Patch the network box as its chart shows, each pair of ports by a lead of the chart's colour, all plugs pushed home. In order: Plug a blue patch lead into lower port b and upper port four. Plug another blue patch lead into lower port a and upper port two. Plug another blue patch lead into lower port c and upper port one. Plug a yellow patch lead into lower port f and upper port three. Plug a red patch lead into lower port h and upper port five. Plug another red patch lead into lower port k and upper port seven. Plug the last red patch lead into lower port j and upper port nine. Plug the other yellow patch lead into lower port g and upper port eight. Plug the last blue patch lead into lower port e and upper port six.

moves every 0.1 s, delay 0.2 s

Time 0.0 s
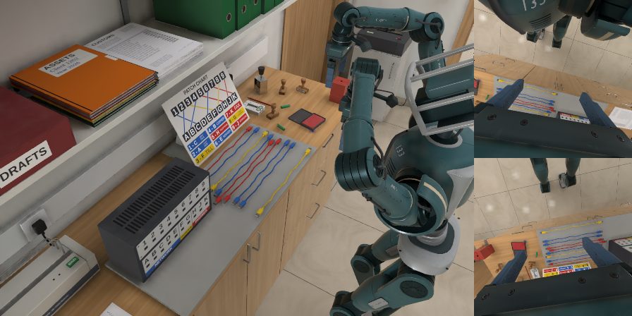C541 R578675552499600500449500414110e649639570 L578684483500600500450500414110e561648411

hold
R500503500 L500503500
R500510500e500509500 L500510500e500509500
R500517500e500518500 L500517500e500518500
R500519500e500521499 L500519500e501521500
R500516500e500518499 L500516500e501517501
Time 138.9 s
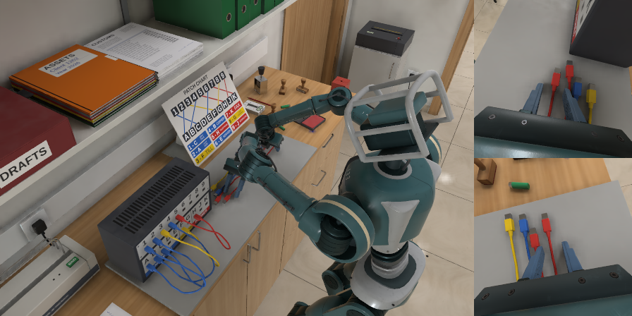C541 R534782589526588541584501446035e590706564 L490782520466580450417499555039e509708479

hold
hold
hold
hold
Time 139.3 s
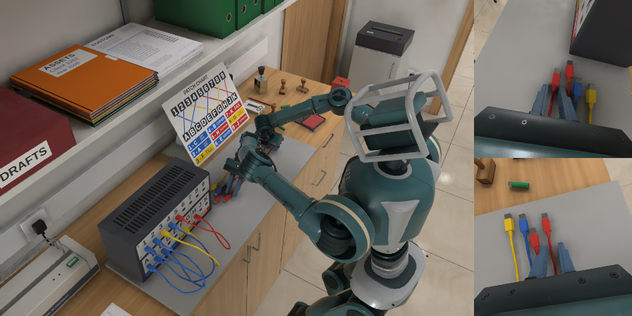C541 R534782589526588540584500446020e590706564 L490782520466580450417499555021e509708479

R500500501501500499500 L499500500499500500500
R501499504502500499500 L498500499
R502499505502500499500 L498500498498500501500
R503500506502500499500 L498500497498500502500
R502500506502500498500 L498500498498500502500
R502500505502500498500 L498499498498500501500
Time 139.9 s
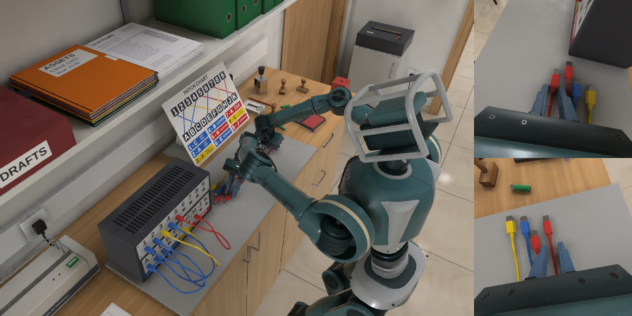C541 R535781591527587542584500446020e590706564 L489782520466579449417500555021e510708479

R502500505 L498500498
R503500505 L498500498
R504500505 L499500498
R503500505 L499500498
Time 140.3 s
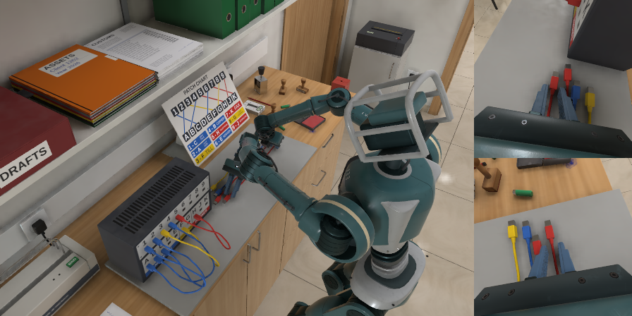C541 R536782593529585544584500446020e589707564 L488782519465577447417500555021e510709479

R503500505 L499500498
R503500505 L498500498
R503500504 L498500498
R503500504 L499500497
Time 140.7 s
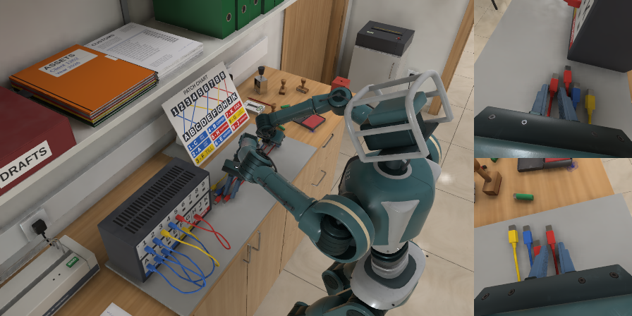C541 R537782595529585544584500446020e591706565 L488782518465577447417500555021e509708479

R503500505 L499500497
R503500505 L498500498
R503500505 L498500498
R503500504 L498500498
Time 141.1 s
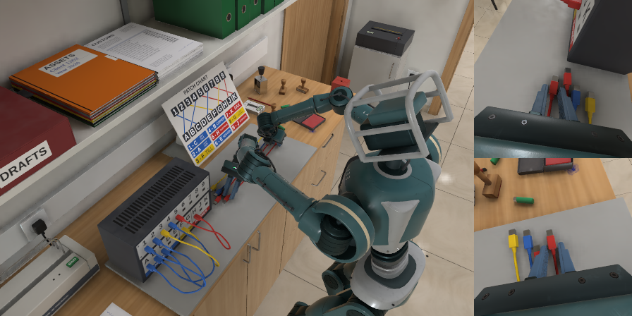C541 R539782597529585544584500446020e592706565 L487782517465577447417500555021e508708478

R503500504 L499500498
R503500504 L499500498
R502501503
L499501500
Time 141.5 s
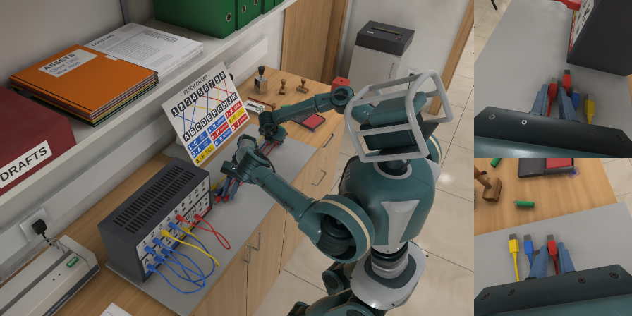C541 R540782599529585544584500446020e593706566 L486782516465577447417500555021e508708477

R500501500 L500501500
hold
hold
R500501500500500500479 L500500500500500500479
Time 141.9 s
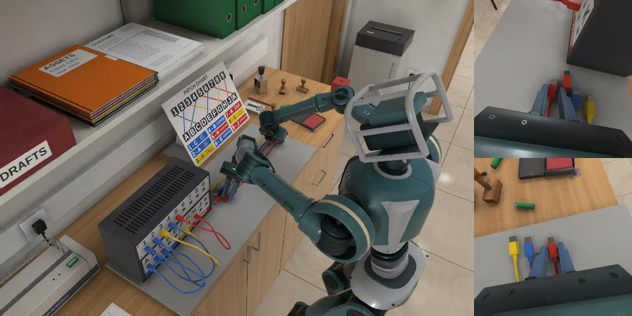C541 R540782600529585544584500446020e593706567 L486783516465577447417500555021e507708477

hold
hold
hold
hold
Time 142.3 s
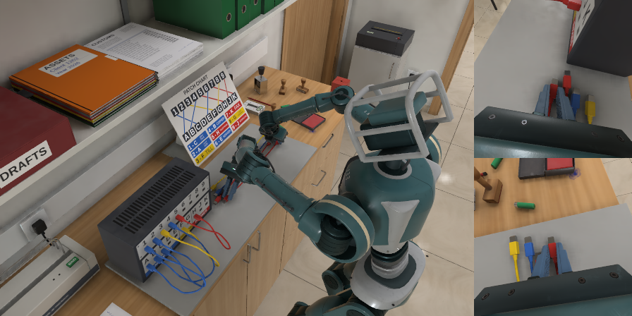C541 R540782600528585544584500446014e593706567 L486783516465577447417500555014e507708477

hold
R500490499 L500489501
R501478499500499500500 L501475502500502500500
R505462498501496500500 L503460504499507500500
R510452497501492499500 L505451507499513501500
R514447496501488499500 L506446510499520502500
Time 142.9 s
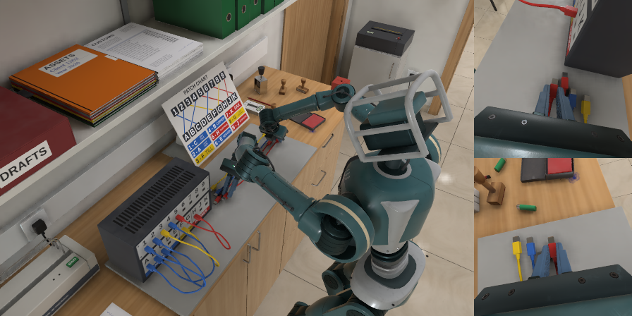C541 R540777600528585545584500446014e595703567 L486777516464577447417500556014e507704476

R517447495502485499500 L507447512498525502500
R518451493502482499500e536465503 L510452515498528502500e510461491
R518458491502481499500 L512458517498530502500
R517466490503482499500 L514465519499530502500
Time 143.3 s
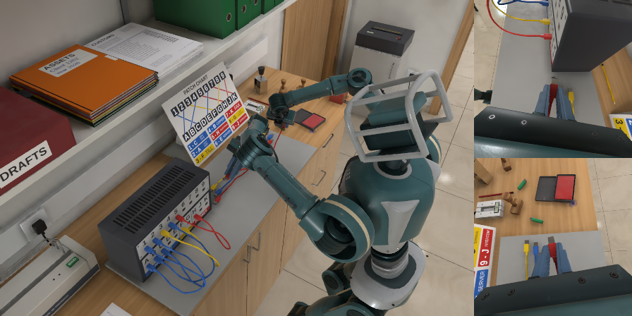C541 R546755598520583551593501462014e607688570 L489755520448575458437499578014e509687472

R515471489503482499500 L514471520499530503500
R513476488503481499500 L515476520499530503500
R512479488503481500500 L517479521500531503500
R511483488502482500500 L519483521501530503500
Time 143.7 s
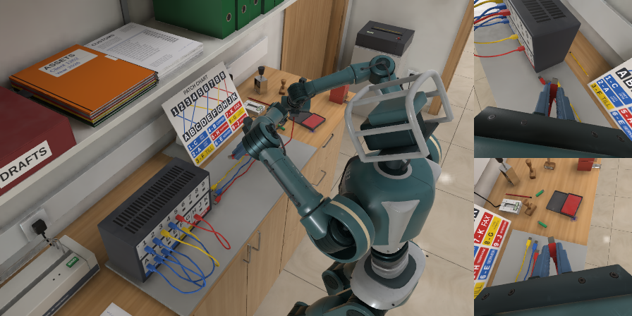C541 R554739593505581559600500490014e624678571 L495739528432571485478500598014e513674468

R509486487503482500500 L521486521501530503500
R507490487503481500500 L522489522501531502500
R506492487503481501500e528501499 L523492522501530502500
R506494487502482501500 L522494522502529503500
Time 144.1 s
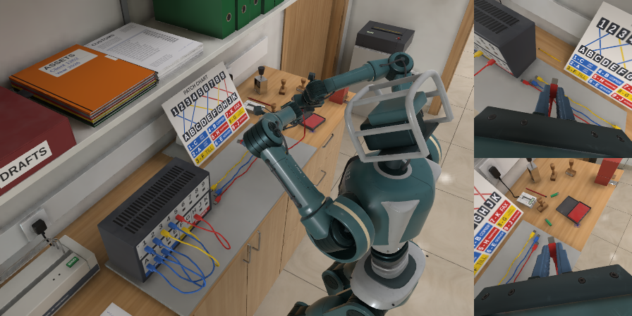C541 R559731588488578562598500520014e638676571 L504731537429568519526500597014e513668462

R506495487502484501500 L521495520502527502500e494498490
R504497490501487501500 L516497515502521501500e495499492
R502498494501491501500 L511498510501514501500
L505499505
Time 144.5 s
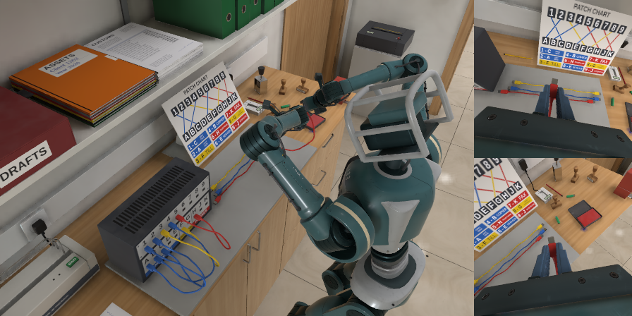C541 R562728582470575559589500546014e650677571 L514728547442565549565500576014e510666457

L501499502500502500500
R500500500
hold
B500500501
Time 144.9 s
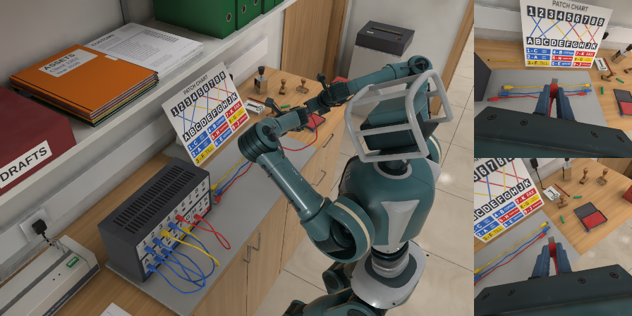C541 R562727580464574557585500553014e653679571 L517727549448564557574500567014e509666456

B496504508
B490511521
B482519536
B477524548
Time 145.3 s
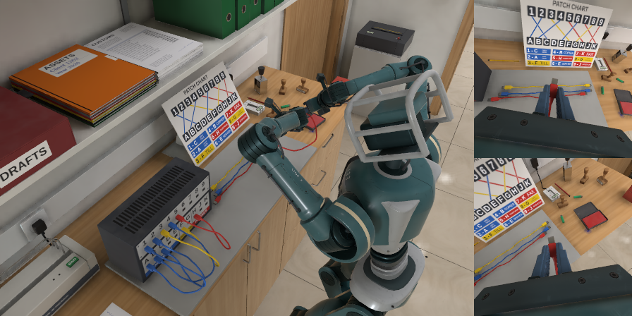C541 R561728580464574556584500553014e652679571 L516727548448564556574500568014e509666454

B473528555
B471530559
B471529558
B474526553
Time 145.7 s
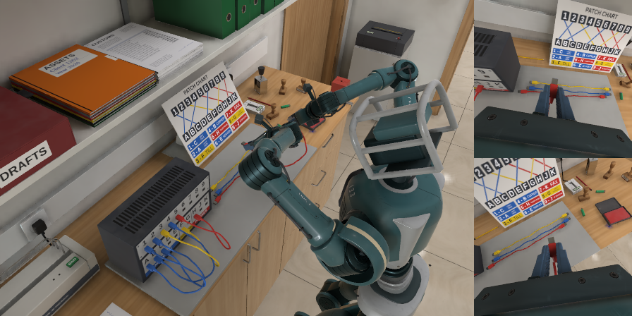C541 R545727558457574551576500564014e636679562 L504727521441564549564500577014e510666427

B479521543
B486514530
L500501502 B493507515
hold
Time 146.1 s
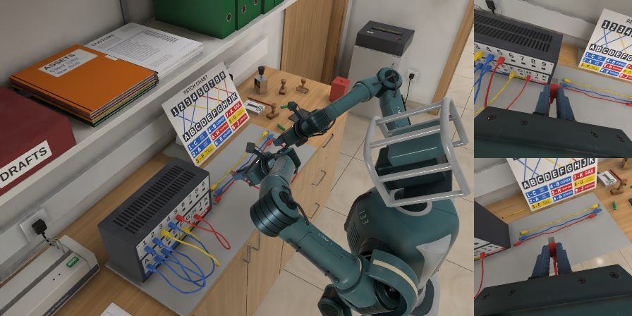C541 R530727529449574544565500576014e619679549 L496727486434564539551500586014e517666395

hold
hold
hold
hold
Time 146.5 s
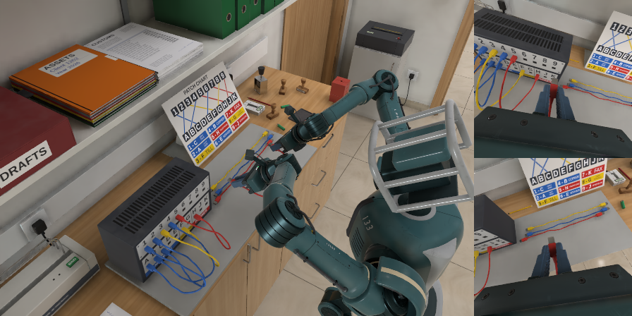C541 R528727525448574542563500578014e616679547 L495727481433564537548500588014e519667390

hold
hold
hold
R499502499500499500500 L497511502499501499500
R498505499500498500500 L493523505498502497500
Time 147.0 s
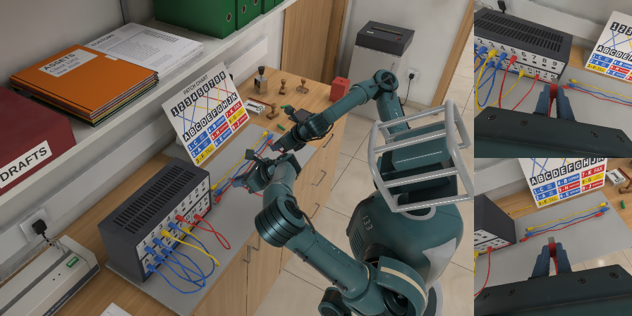C541 R528727525448574542563500578014e616679547 L495727481433564537548500588014e519667390

R496508498500497500500 L488536508497502496500
R495509498500497500500 L485545509497503495500
R495510497500497500500 L483551510497504494500e488529513
R495510497500496500500 L483551510497504494500e490529515
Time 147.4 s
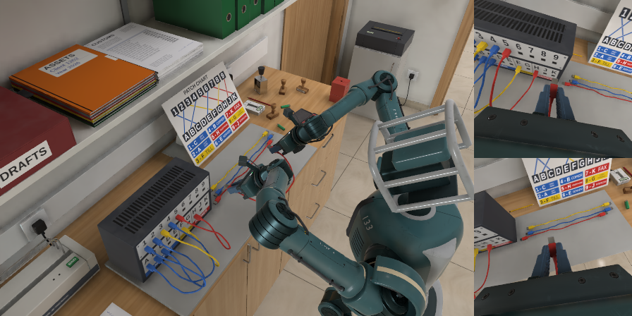C541 R527730524447574540560500580014e616680547 L491739484437569536550501586014e516672393

R496509497500496500500 L485546509496503495500
R497508498 L487539509497502496500
R498507499500499500500 L487531508
R499505500500499500500 L487523507500501499500
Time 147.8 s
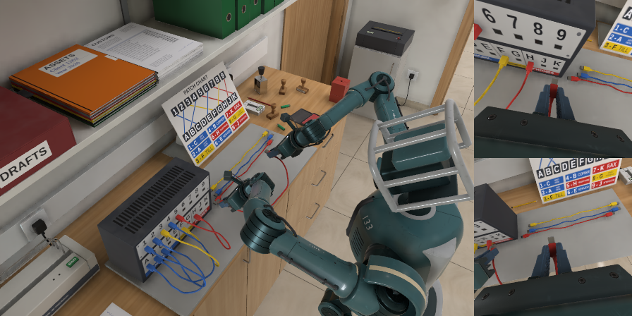C541 R525734523445574538556500583014e614681548 L484760488445576535555501584014e511685399

R500503500 L489514507
L491506506
L494502504
L496500502
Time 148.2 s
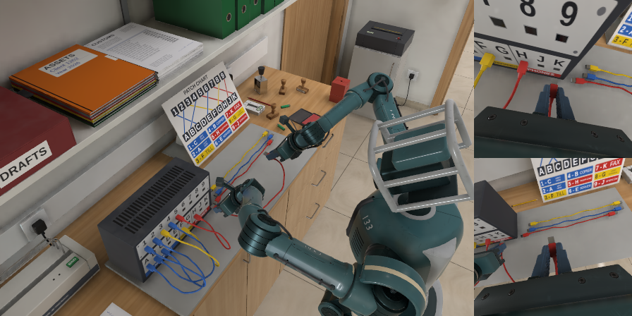C541 R524736523444574537556500583014e613682548 L479769491446577536556500583014e509694403

hold
L500500501
hold
hold
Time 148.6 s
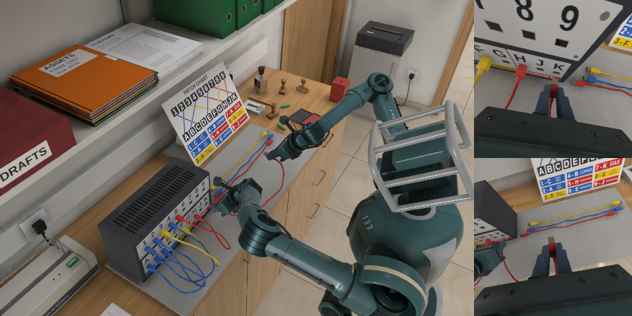C541 R524736523444574537556500583014e613682548 L477769492446577536556500583014e509695404

hold
L499500501
L497500502499500500500
L496500503
L496500503
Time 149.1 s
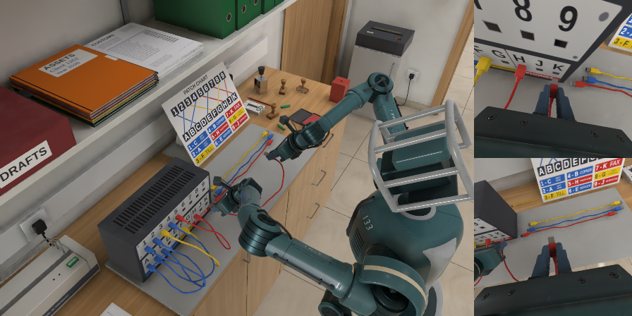C541 R524736523444574537556500583014e613682548 L477769493446577535556500583014e510695404

L495500503
L495500503
L495500503
L495500503
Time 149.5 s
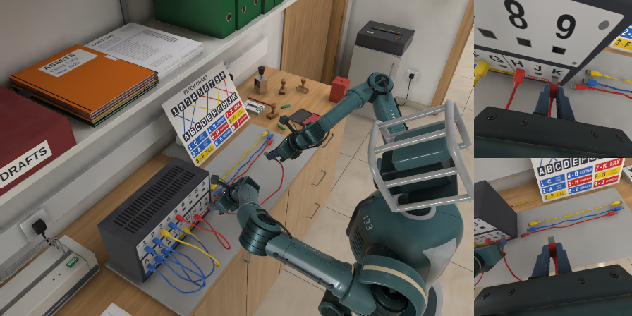C541 R524736523444574537556500583014e613682548 L475769494446577535556501583014e510697406

L494501504
L494501504
R499501500 L494501504
L493501505
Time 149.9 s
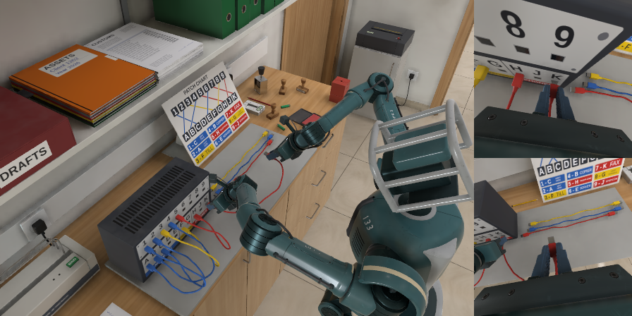C541 R524736523444574537556500583014e613682548 L473769495446577535555501583014e510698407

R499501501 L492501506
L490502506
L492502506
hold
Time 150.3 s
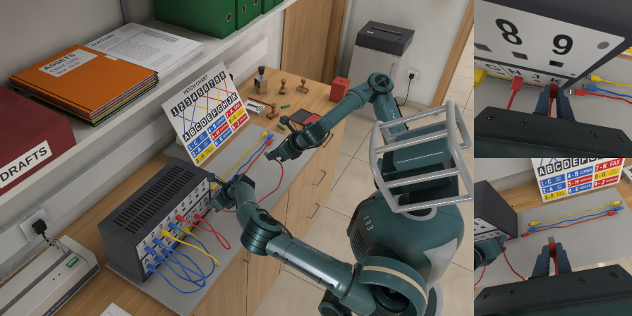C541 R524736523444574537556500583014e613682548 L472769496447577534555501583014e510699408

hold
L495502503
L498502502501501501510e501496500
L498502502501500501508
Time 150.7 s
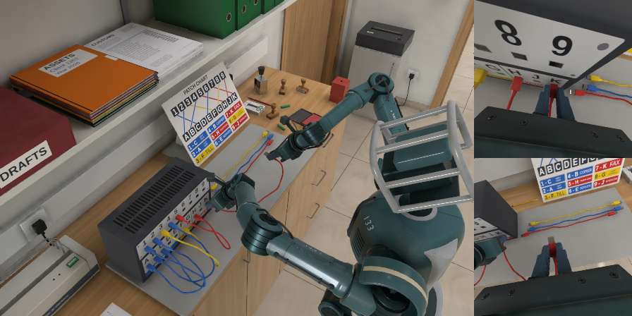C541 R525736523444574537556500583014e613682548 L472769496447577534555501583014e511699408

hold
hold
L501498498
R499500499 L507490495
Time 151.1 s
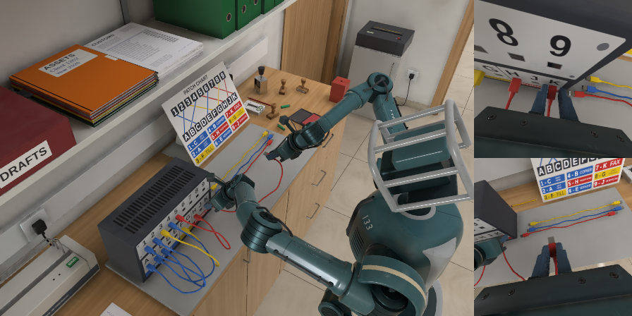C541 R524736523444574537556500583014e613682548 L472769497446577535555501583022e511698409

R499500498 L514479491
R498500497 L523467487
R497500497 L529458483
R494500494 L529454477
